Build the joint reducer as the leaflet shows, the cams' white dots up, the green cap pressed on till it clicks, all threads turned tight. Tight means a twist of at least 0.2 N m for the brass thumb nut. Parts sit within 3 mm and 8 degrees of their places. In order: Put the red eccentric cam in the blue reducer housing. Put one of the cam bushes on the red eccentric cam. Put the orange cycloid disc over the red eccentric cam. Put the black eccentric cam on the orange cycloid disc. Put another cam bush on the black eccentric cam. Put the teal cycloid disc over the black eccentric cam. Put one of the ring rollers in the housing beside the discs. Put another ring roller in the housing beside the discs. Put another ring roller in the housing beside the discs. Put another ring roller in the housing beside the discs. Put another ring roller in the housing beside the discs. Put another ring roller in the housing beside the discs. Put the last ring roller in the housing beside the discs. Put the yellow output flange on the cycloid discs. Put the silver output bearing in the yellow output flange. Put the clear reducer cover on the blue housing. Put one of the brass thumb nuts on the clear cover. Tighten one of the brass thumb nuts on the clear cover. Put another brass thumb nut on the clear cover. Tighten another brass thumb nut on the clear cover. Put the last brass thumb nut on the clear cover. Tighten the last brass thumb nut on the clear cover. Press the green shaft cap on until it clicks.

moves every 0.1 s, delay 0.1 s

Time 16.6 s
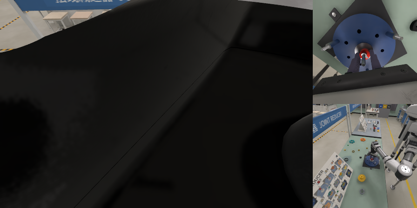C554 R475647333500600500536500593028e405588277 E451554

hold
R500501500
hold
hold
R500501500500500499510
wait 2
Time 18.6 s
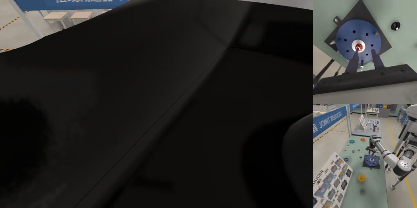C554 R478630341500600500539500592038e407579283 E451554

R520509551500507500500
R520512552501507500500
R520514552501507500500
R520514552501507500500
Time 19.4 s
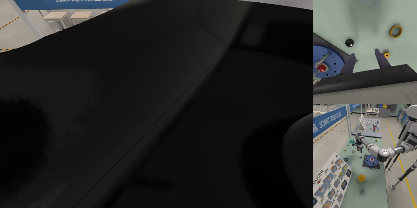C554 R495640386500600499557501582057e437581318 E451554

R520514552502507500500
R518514549502507500500
R514514538501505500500
R510513526501503500500
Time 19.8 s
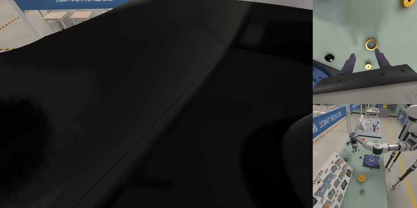C554 R502646405501600499564500576057e457583328 E451554

R504509513501502501500
R501504505
R499501501501500500500
hold
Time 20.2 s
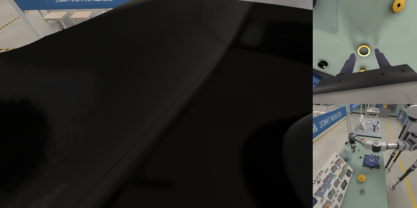C554 R503649409500600500566500575057e462584329 E451554

hold
hold
hold
R498507500
R497513499
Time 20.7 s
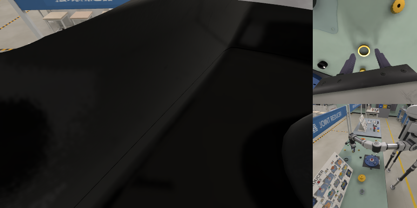C554 R503649409500600500566500575057e461584329 E451554

R498516499
R499513500
R500508500
hold
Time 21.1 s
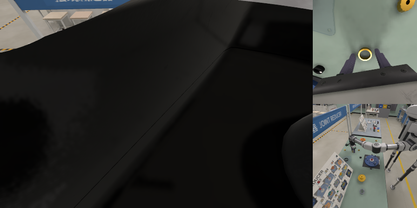C554 R502655409500600500566500575057e461586329 E451554

hold
R500500500500500500460
R500500500500500500460
R500500500500500500460
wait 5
R500500500500500500460
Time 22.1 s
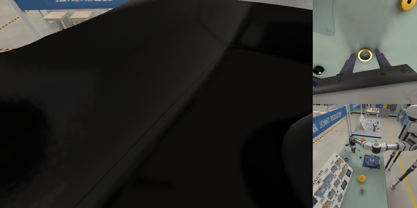C554 R502655408500600500566500575044e461587329 E451554

R500500500500500500461
hold
hold
R499492497
R497485492
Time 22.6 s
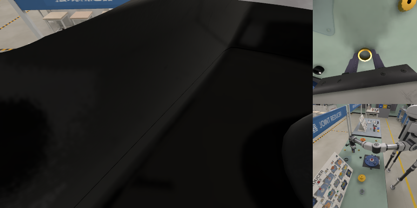C554 R502655408500600500566500575038e461586328 E451554

R493482481
R488485470e463498485
R484486460e456499480
R482486454
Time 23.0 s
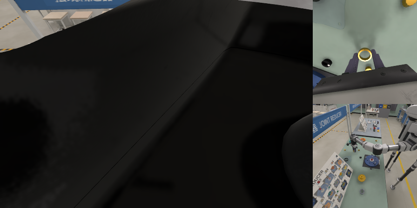C554 R500649401500600501566500575038e451585325 E451554

R481486451498500500500
R481485452497500499500
R482485452497500498500
R481485451497500498500
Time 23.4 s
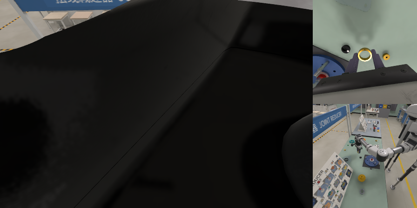C554 R491643379501600499566500575038e429584311 E451554

R481485451497500498500
R481485452497500498500
R482485452497500498500
R482485452497500498500
